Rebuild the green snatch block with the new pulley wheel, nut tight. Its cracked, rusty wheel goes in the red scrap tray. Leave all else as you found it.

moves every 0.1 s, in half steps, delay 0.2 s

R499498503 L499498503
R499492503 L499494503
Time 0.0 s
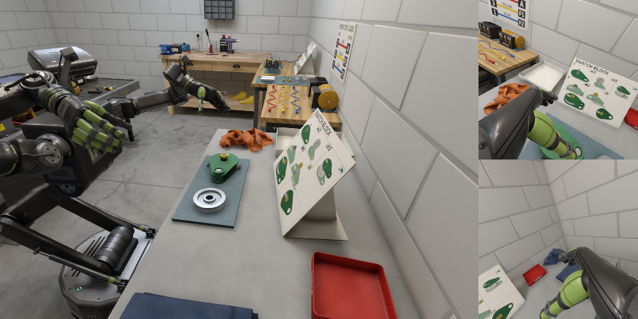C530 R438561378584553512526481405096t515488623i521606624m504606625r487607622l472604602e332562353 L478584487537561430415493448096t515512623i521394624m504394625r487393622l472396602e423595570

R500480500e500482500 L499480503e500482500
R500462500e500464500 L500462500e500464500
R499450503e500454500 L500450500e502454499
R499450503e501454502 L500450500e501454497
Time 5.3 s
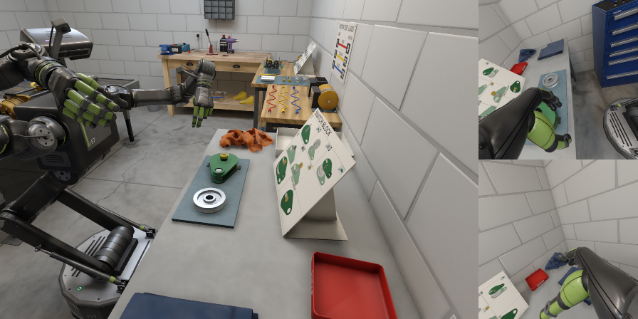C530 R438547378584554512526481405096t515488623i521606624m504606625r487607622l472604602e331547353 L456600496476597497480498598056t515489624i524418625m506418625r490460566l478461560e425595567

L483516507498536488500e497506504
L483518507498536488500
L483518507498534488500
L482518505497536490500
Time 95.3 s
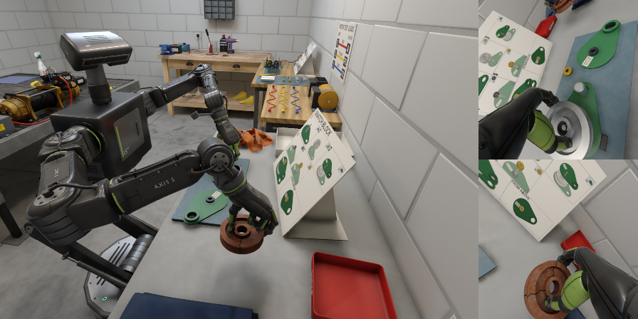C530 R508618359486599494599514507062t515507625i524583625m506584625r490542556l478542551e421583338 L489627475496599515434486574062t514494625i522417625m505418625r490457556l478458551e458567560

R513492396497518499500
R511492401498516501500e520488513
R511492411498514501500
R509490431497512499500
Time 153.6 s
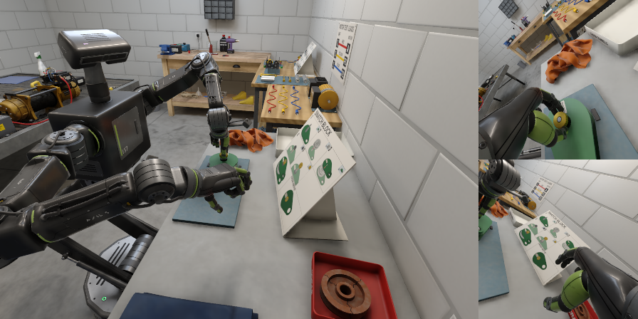C530 R497602373536589527572455553069t515505625i524589625m506589625r490540566l479539559e394589328 L487628478500600500503500400028t515474624i524432625m506431625r490460565l478461559e466549517

L498498504500546500500t502479494i499510498m500511497r500500497
L499498506499568498500i498511498m500512497r500500497l500500498
L499498503500582500500t501477492m500512496r500500497l500500498e487482532
L499498503500588500500t501476492l500500498
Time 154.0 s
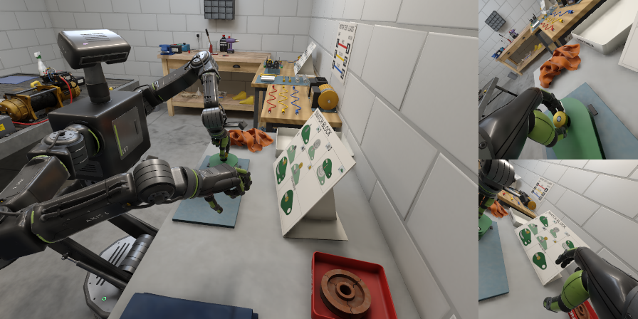C530 R497602373536589527572455553069t515505625i524589625m506589625r490540566l479539559e394589328 L486628477500600500480500402025t516473624i524433625m506432625r490460561l479460555e465549518

L499500503500590500500i499510497r500499497l500499498
L499500503500590500500l500499498e484494564
L500498504500588500500
L500500504498584501500t501475491r499499499l500499499
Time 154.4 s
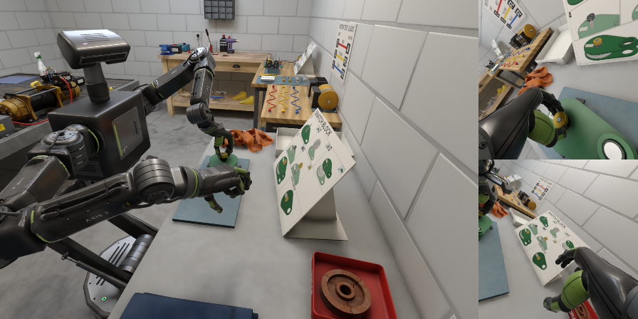C530 R497602373537589527572455553069t515505625i524589625m506589625r490540566l479539559e395589328 L486628477500600500424500435025t516473624i523433625m505432625r490459558l479460553e463546527

L500500504498580501500e478516582
L501500502500576500500
L501500502500574500500r500499499
L501500502498570501500e471526570
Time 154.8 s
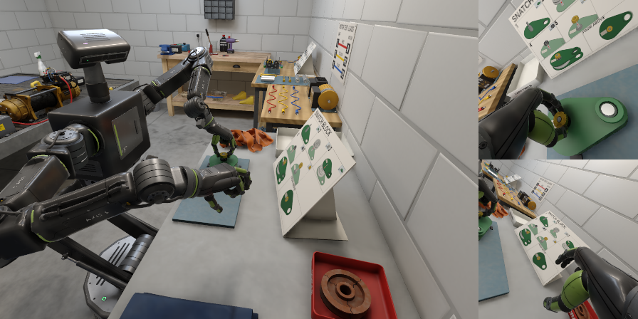C530 R497602373537589527572455553069t515505625i524589625m506589625r490540566l479539559e395589328 L486628477500600500400500492025t516473624i524433625m505433624r490458557l478459552e458548544

L501500502498566501500
L503500501498560501500
L503500501498558501500e486544549
L503500501498556501500t499475491r500499499l500500499
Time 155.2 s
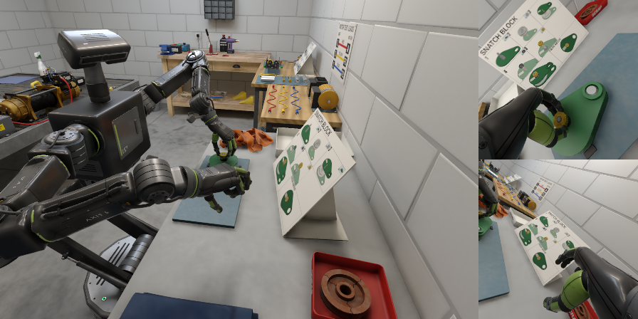C530 R497602373537589527572455553069t515505625i524589625m506589625r490540566l479539559e394589328 L486628478500600501409500542025t516473624i524433625m505433624r490458556l478458551e452553558

L503500501498554501500
L503500501498552501500
L503498501498550501500
L503498501498550501500
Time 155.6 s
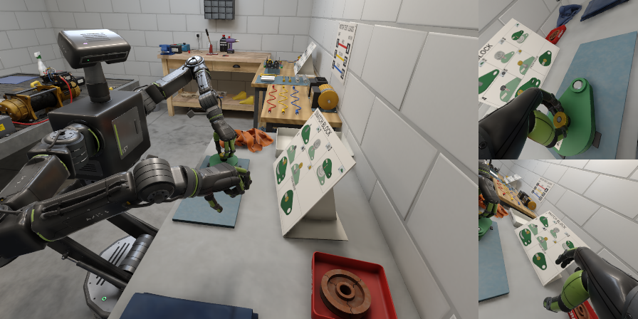C530 R497602373537589527572455553069t515505625i524589625m506589625r490540566l479539559e394589328 L486628478500600501434499575025t516473624i524434625m505433624r490457556l478458551e449560566

L503500498498552501500
L503498498498552501500
L503498498498552501500m501509497e516522492
L503498498498554501500
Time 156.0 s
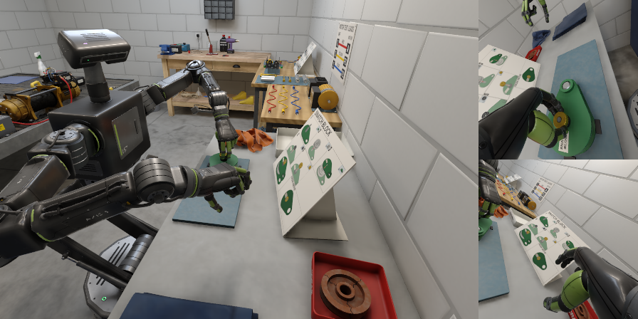C530 R497602374537589527572455553069t515505625i524589625m506589625r490540566l479539559e394589328 L486628478500600500467500594025t516474624i524434625m506433624r490457555l478458551e450565569

R500498500 L503498498498556501500
L502498496499560503500
L502498496501562502500
L502498496498566501500e536512459
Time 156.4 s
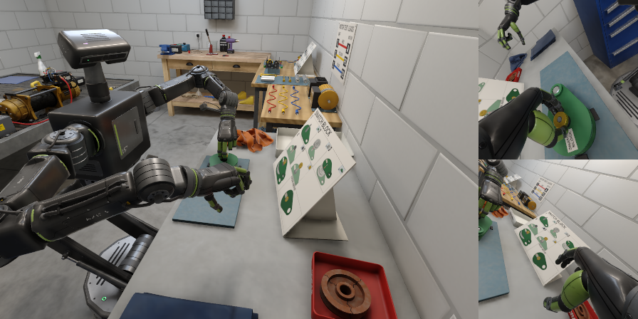C530 R497602373537589527572455553069t515505625i524589625m506589625r490540566l479539559e394589328 L486628478500600500508500600025t516473624i524433625m507432625r490457555l478458551e453570567

L501498497498570501500
L501498497501574502500
L500498496501578502500
L500498496501584502500e540506428
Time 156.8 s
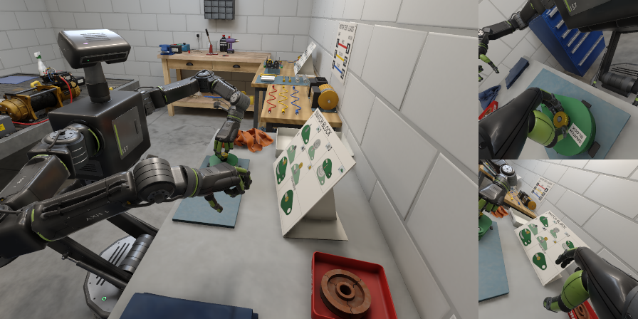C530 R497602373537589527572455553069t515505625i524589625m506589625r490540566l479539559e394589328 L486628478501600500555500584025t516473624i524433625m507432625r490457555l478458551e460574559

L500498496499586503500
L500498496501590502500e531494422
L500498496500590500500e525486423
L498498497500592500500
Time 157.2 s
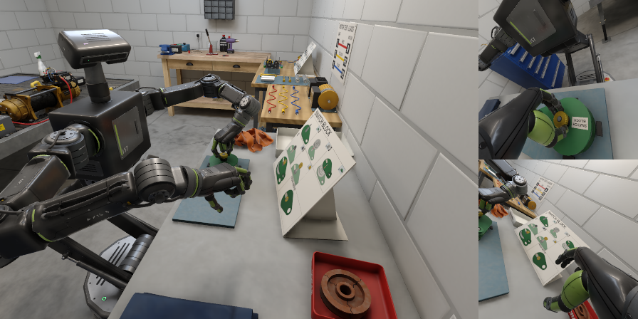C530 R497602373536589527572455553069t515505625i524589625m506589625r490540566l479539559e395589328 L487628478500600500593500536025t516473623i524433625m507432625r490457555l478458551e469576546

L498498497501592502500e514488432
L498498497501584502500e506466437
L496498498500572500500t499477492i498511497m499512496e501458448
L496498498502546499500
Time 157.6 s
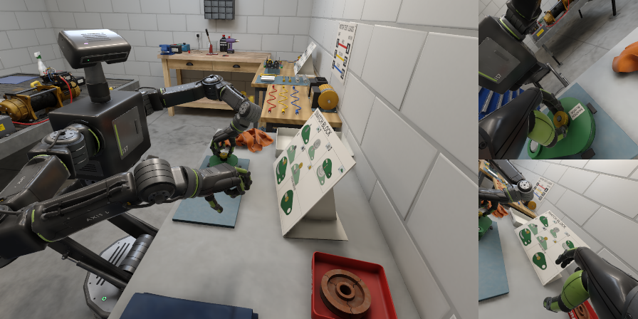C530 R497602373536589527572455553069t515505625i524589625m506589625r490540566l479539559e394589328 L487628478500600500595500470025t516472623i524432625m507431625r490457555l478458551e473574531

L497498499503518501500
hold
L497498499500500500500
Lt499481495i498509498m500510497
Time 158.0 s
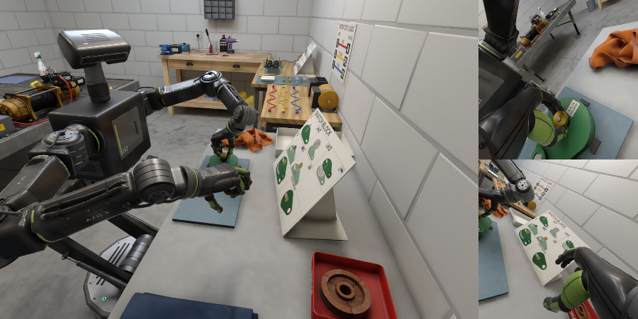C530 R497602373536589527572455553069t515505625i524589625m506589625r490540566l479539559e394589328 L487628478500600501583500445025t515472623i524432625m506431625r490457555l478458551e473568525

Lt499493498i499504499m500504499
Lt500501500i500499500m500499500
Lt500503500i500497500m500497500
Lt500504500i500496500m500495500
Lt500507500i500494500m500494500r500501502l500501501
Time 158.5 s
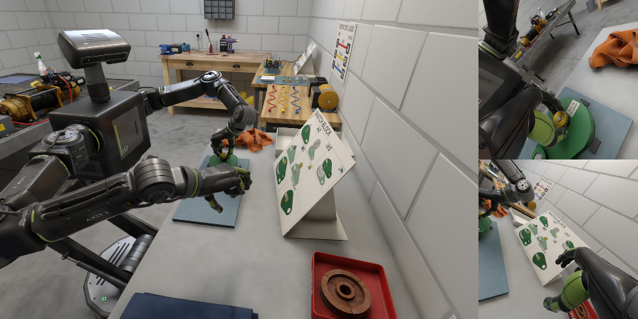C530 R497602373537589527572455553069t515505625i524589625m506589625r490540566l479539559e394589328 L487628478500600501583500445028t516474624i524430625m506430625r490457555l478458551e473568525

L497498502i500495500m500497500r500502506l501502505
Lt500504501i500498500r500502504l501501504
L498498501500496500500t500506501i500496500m500496500r500503504l501501506
L498498501500468500500t500507500i500494500m500494500r500501505e497498511
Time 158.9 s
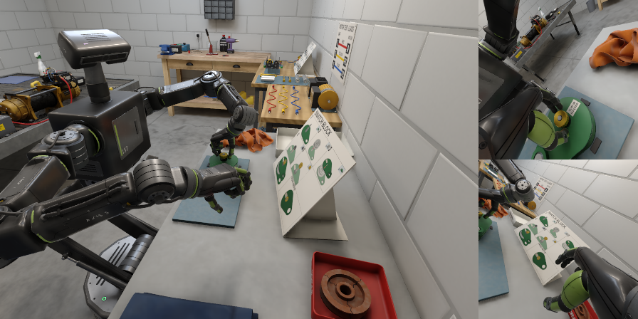C530 R497602373536589527572455553069t515505625i524589625m506589625r490540566l479539559e394589328 L487628477500600501583500445041t515480624i524424625m506424625r490459559l478460554e473568524

L499498503500434500500l500501504
L500498504499410498500r500499503l500500502e491502550
L498500504497398499500
L497498502498392501500r500500501e478498578
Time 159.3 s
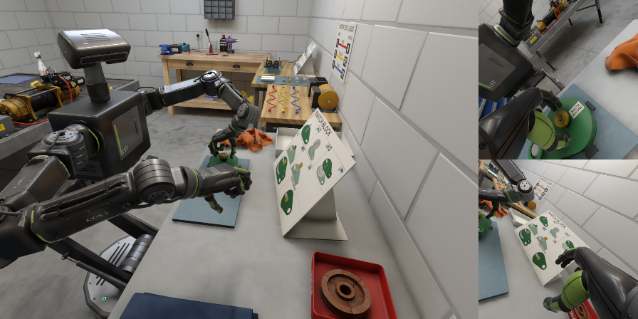C530 R497602373537589527572455553069t515505625i524589625m506589625r490540566l479539559e394589328 L487628477500600501594500467052t515487624i524419625m506419625r490460564l479461559e472568527

L497498502500390500500
L498498501500392500500e461490585
L498498501499394498500
L499498503499396498500e451500585
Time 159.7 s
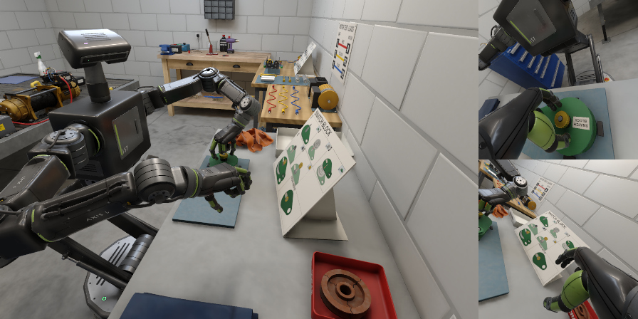C530 R497602373536589527572455553069t515505625i524589625m506589625r490540566l479539559e394589328 L487628478500600501585500552054t515488624i524418625m506418625r490460566l478461560e468568543

L498498504499396498500
L497498502499398498500e448474556
L498498501499404498500
L498496501497416499500e459442514
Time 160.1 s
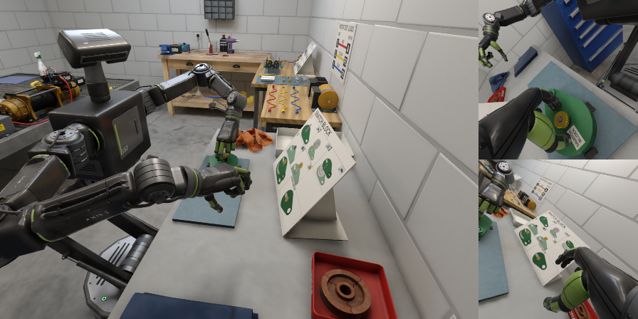C530 R497602373536589527572455553069t515505625i524589625m506589625r490540566l479539559e394589328 L487628478500600501524499597054t515488624i524418625m506418625r490460566l478461560e458567560

L498496501498428501500
L498496501500434500500
L498498501500442500500
L498498501500448500500e481432455
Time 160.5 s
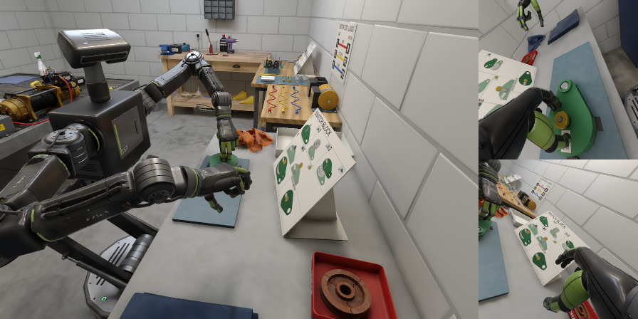C530 R497602373537589527572455553069t515505625i524589625m506589625r490540566l479539559e394589328 L487628478500600500465500594054t515488624i524418625m506418625r490460566l478461560e449555564

L498498501500452500500e491468475
L498498501500452500500e504502495
L498498501500442500500e520530506
L501498502500426500500e537546503
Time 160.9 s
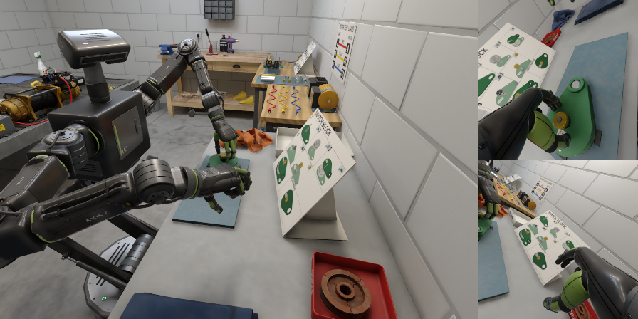C530 R497602373536589527572455553069t515505625i524589625m506589625r490540566l479539559e394589328 L486628478500600500433500574054t515488624i524418625m506418625r490460566l478461560e445541557

L501498502499412498500e549544481
L501498502499404498500
L500498500502398499500
L500498500502394499500
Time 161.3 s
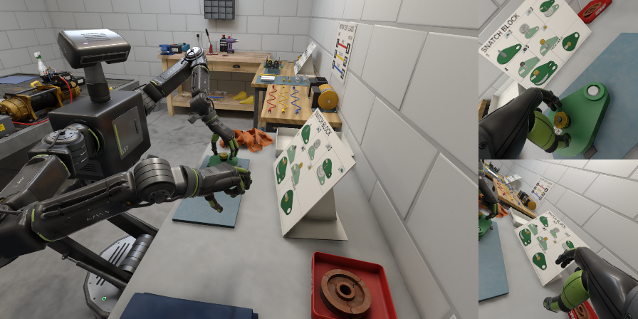C530 R497602373537589527572455553069t515505625i524589625m506589625r490540566l479539559e394589328 L486628478500600500403500526054t515488624i524418625m506418625r490460566l478461560e452549556

L498498501502392499500t500497500i500501500m500501500e530478389
L497498502500390500500t500489499i499505500m500505499r500500499l501500499
L497498502500390500500t500496500i500502500m500501500r500500501l501500500e520496407
L499500503500390500500t500488499i499507500m500506499r500500499l500500499
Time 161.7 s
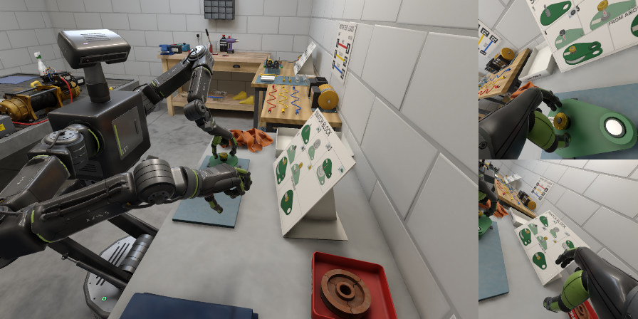C530 R497602373536589527572455553069t515505625i524589625m506589625r490540566l479539559e394589328 L487628477500600500414500450052t515486624i524419625m506419625r490460566l478461559e460545536

L499500503500392500500t500499500i500502500m500501500r500500501l500500501
L498500501500400500500t500490499i500506499m500506499r500500498l500500499e514518454
L498498501500422500500t500506501i500499500m500499501r500500501l500500501
L497498502500460500500
